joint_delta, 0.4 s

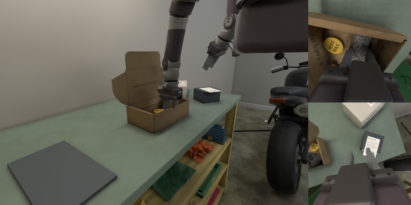R joints 17 6 53 123 6 -36 -17, 364 -299 221, 52 -23 -83, -16 -97 17, 40. L joints -33 63 34 61 0 22 -60, 424 -42 23, 1 0 -100, -100 5 -1, 40. Torso joints 905. Base. Camera 38 517 285, 62 -72 -30, -76 -65 -2

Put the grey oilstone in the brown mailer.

R500500500500500500500500 L500504501498500493500517 B500500500
